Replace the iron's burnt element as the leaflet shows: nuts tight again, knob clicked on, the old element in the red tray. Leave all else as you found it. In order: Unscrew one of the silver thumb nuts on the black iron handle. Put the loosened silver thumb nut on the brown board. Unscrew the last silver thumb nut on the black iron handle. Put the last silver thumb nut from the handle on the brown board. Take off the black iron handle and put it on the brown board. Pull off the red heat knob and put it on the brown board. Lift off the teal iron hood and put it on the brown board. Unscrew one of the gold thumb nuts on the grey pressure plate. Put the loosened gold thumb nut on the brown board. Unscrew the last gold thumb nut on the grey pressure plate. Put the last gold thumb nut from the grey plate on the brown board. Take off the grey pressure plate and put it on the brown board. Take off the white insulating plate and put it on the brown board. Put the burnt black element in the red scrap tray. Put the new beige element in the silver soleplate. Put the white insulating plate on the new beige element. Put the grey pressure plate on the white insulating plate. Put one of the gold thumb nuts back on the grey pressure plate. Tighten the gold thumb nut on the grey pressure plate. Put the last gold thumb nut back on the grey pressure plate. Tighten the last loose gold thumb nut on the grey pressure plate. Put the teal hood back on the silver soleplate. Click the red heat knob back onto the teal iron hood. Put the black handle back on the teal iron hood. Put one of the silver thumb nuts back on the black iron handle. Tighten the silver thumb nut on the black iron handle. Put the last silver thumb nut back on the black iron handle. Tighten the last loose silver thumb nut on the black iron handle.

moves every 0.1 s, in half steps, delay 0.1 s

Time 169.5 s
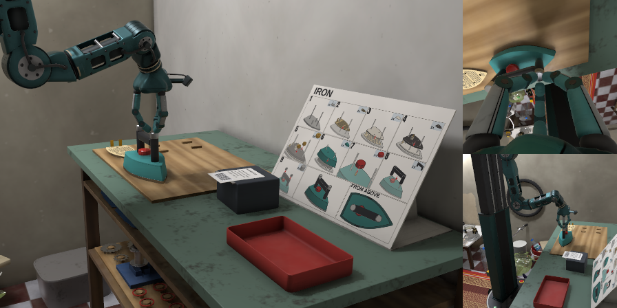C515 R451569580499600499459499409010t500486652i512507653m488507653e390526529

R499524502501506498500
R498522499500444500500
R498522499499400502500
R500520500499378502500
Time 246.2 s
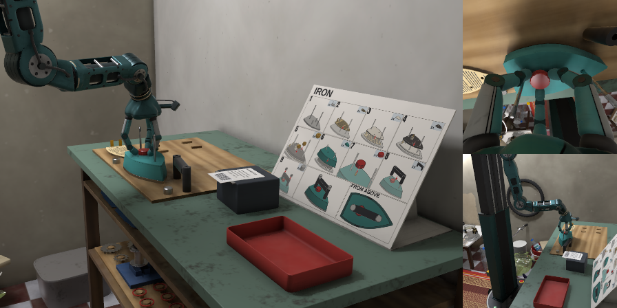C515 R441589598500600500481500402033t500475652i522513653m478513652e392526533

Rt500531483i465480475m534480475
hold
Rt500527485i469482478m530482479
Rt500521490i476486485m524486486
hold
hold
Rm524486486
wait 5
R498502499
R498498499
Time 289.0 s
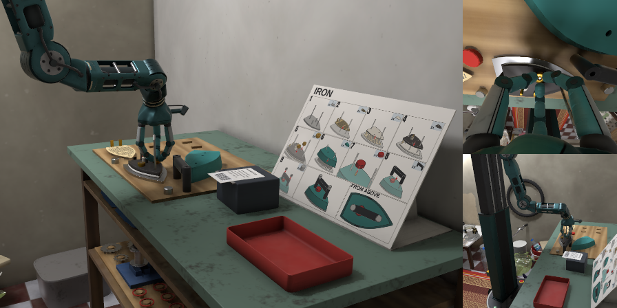C515 R450593593501600500517500401011t500486652i512507652m488507652e401524538

R500510500500416504500
R500502500500466504500
R500502500499536502500i500500501
R498502499500592500500
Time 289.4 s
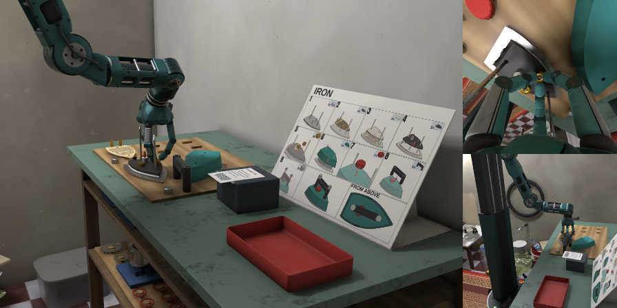C515 R450593593500600500568500427011t500486652i512507653m488507653e409521543

R495504498500620500500
R496504498500624500500i500500499
R500504500501614498500
R501506503502602496500
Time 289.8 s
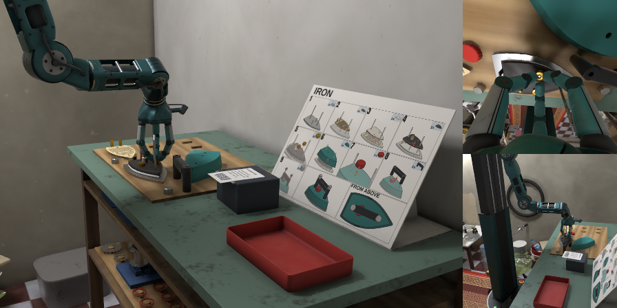C515 R450592593499600499490499401011t500486652i512507653m488507653e396525535

R501512503503582497500
R499522502503554499500
R498524499500508500500
R500524500498458499500
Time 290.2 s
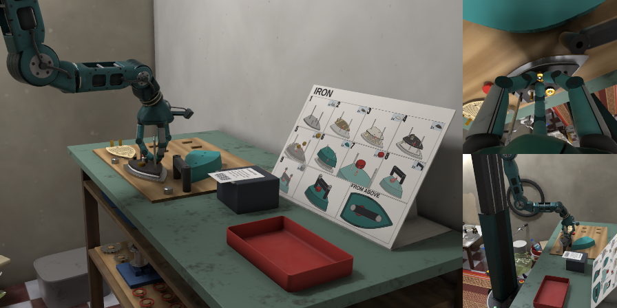C515 R450593593500600501445500417011t500486652i512507652m489507652e393526534

R501524498497424501500m499501501
R501524498497402501500
R501522498499386502500i499499500
R501522498499378502500i499499501m498501502
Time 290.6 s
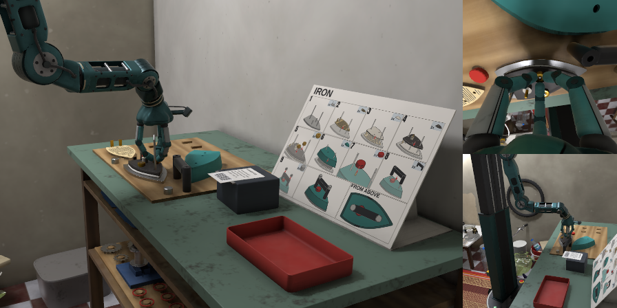C515 R450593593500600499485500401011t500486652i513507652m489506651e397525536

R500522500501374503500
R500514500501396503500
R500504500501436503500
R500502500501500503500m498501502
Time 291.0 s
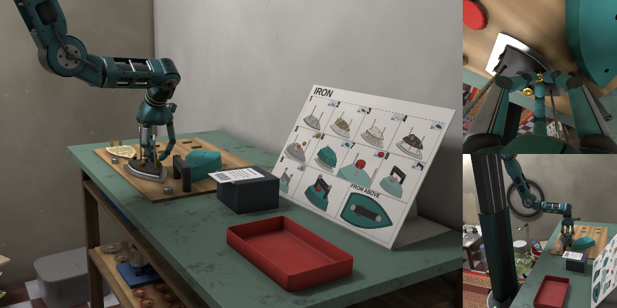C515 R450593593501600500566499425011t500486652i512507652m488507652e409521543

R498502499501568503500
R496502498500610500500
R495504498500624500500m501500500
R497504501503618499500m501499499
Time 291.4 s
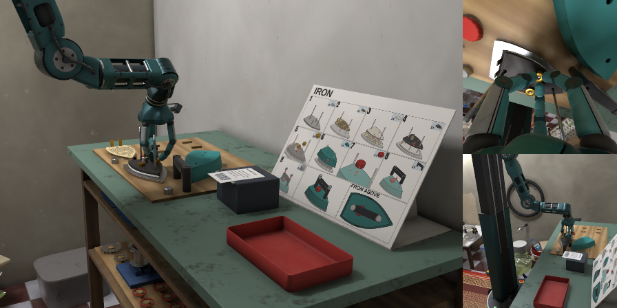C515 R450592593500600499532499405012t500486652i512507653m487508654e403523539

R499506502503606499500
R501508503501594498500
R501516503501568498500
R499524502501534498500
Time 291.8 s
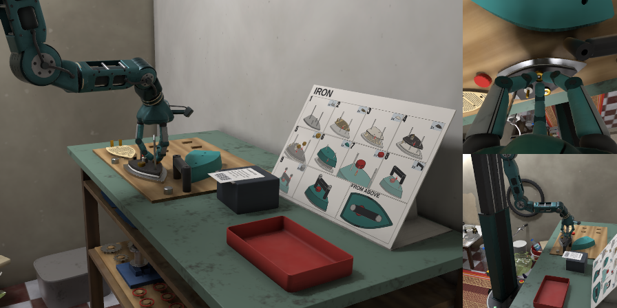C515 R450592593500600500457499410011t500486652i511507653m488507653e394526534

R497524501500482500500i501500500
R497524501499438502500
R500524500499410502500m500500501
R500522500499394502500
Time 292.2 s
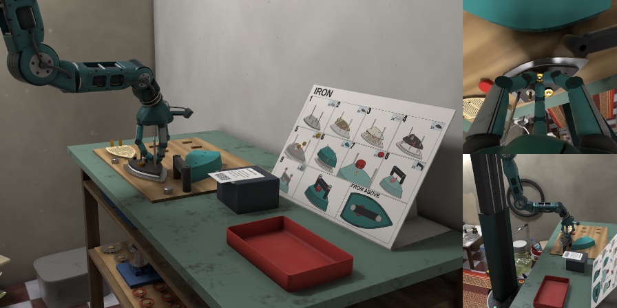C515 R450593593501600500461500408011t500486652i512507652m488507652e395525535

R500522500499384502500
R498522499499376502500
R498520499501380503500m500500502
R500510500501414503500
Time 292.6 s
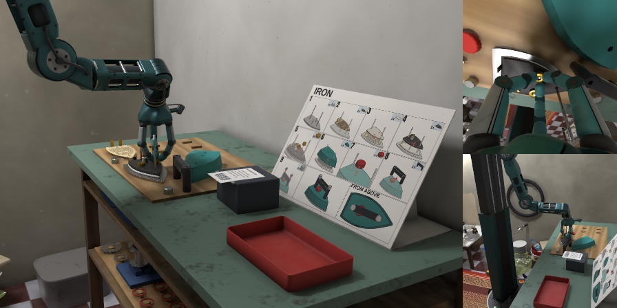C515 R450593593501600499537499407011t500486652i512507652m488507651e404523540

R500502500501464503500
R500502500499536502500m499501502
R498502499501592503500
R496504498502620501500
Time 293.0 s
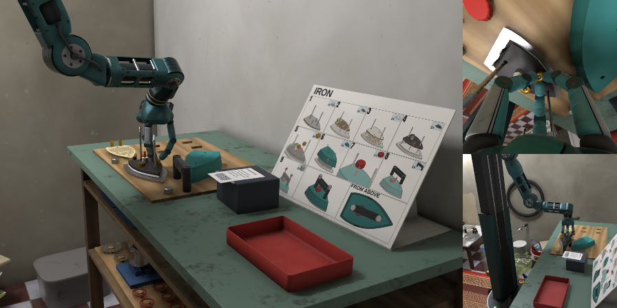C515 R451592593501600499552499415011t500486652i512507653m488507653e405523540

R496504500503622499500m500500499
R497504503501612498500
R498506504501602498500
R500512504503582499500
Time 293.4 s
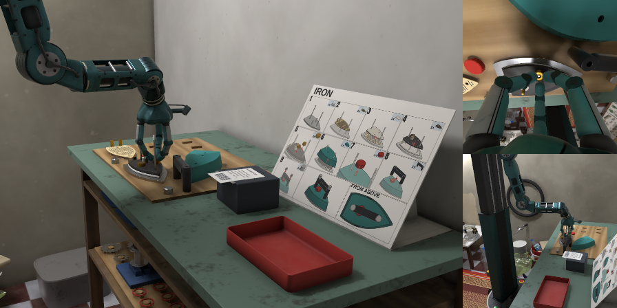C515 R450592593500600499481499402011t500486652i512507653m488507653e396525535

R501522503503554499500
R500524500500508500500
R498522499500458500500
R498522499499424502500
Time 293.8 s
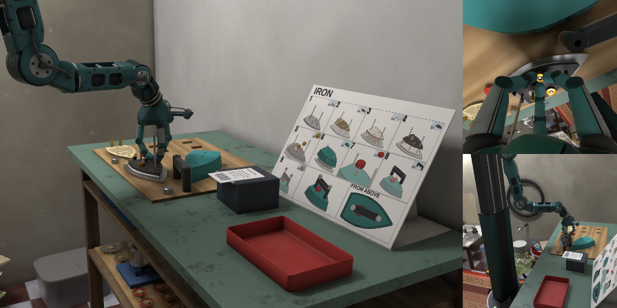C515 R450593593500600500446501416012t500486652i512507652m488507652e393526534

R498522499497402501500
R499522497497388501500
R499522497499378502500i499500500
R499522497501374503500
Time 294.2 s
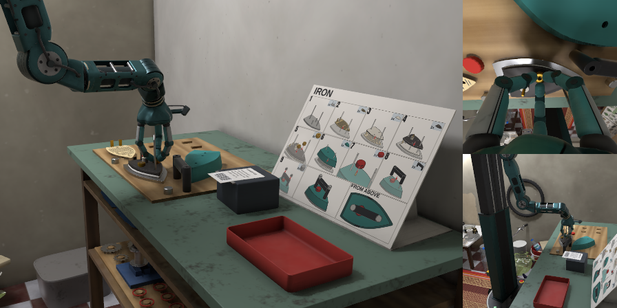C515 R450593593501600499506499400011t500486652i512507652m488507652e399524537

R498514499500396504500t500501500
R500504500500436504500i499499501
R500500500501500503500m500500502
R500500500501566503500
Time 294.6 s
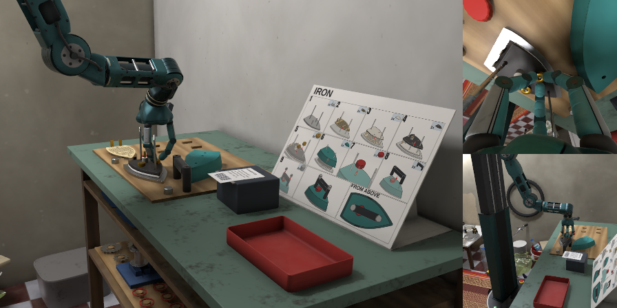C515 R450593593501600500568499426011t500486652i512507652m488507652e409521543

R496502498502578501500
R494504499502544501500
Rt500499500i501500499m500500499
hold
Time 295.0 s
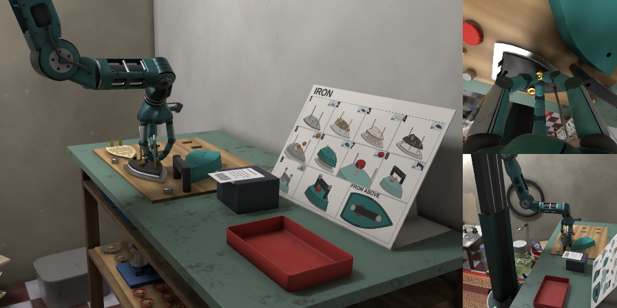C515 R450592593500600500535500406010t500487652i511507653m488507654e403523539

hold
hold
R499506497500550500500
R499506497500598500500
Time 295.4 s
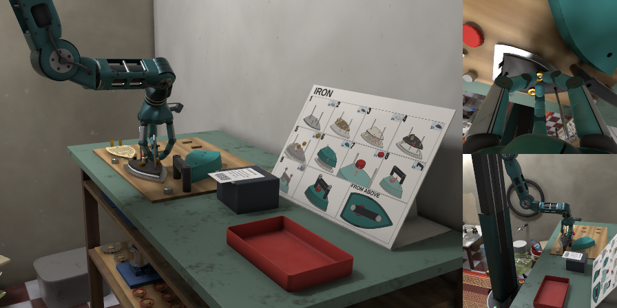C515 R450592593500600500535500406011t500486652i512507652m488507653e403523539

R498504499500612500500
R499504502501604498500
R501510503501586498500
R501522503501556498500
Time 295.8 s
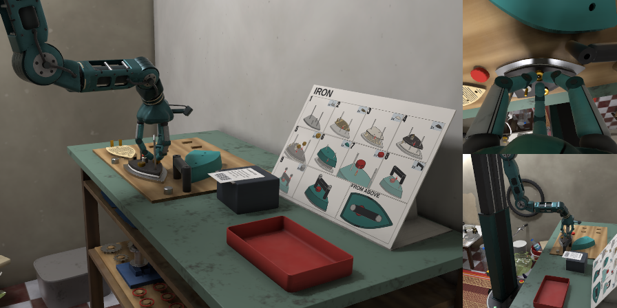C515 R450592593499600499465499406011t500486652i512507652m488507653e395526534

R499526502501514498500
R498522499500462500500
R500522500499426502500i500500501
R500522500497404501500
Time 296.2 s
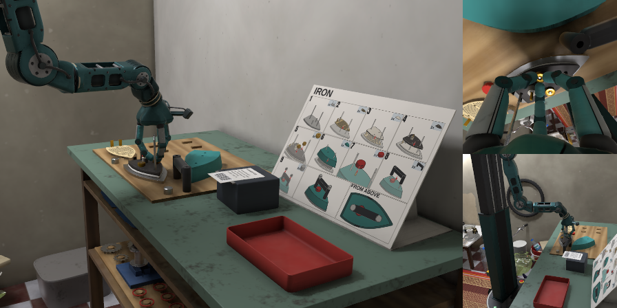C515 R450593593501600501453501412011t500486652i512507652m488507652e394526534

R500522500497390501500
R498522499499380502500
R498522499501374503500t500500501
R498516499501392503500i500500502
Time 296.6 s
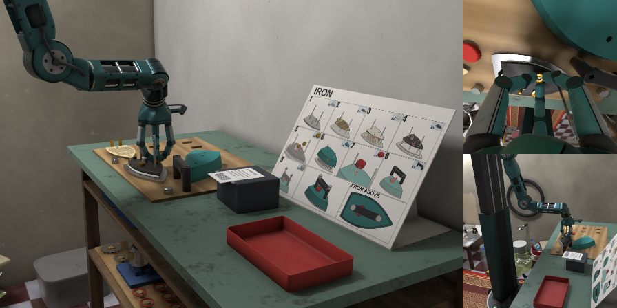C515 R450593593501600499524499403011t500486652i512507652m488507652e402524539

R498504499500430504500
R498500499500492504500m500500501
R498502499501562503500
R498504499500608500500
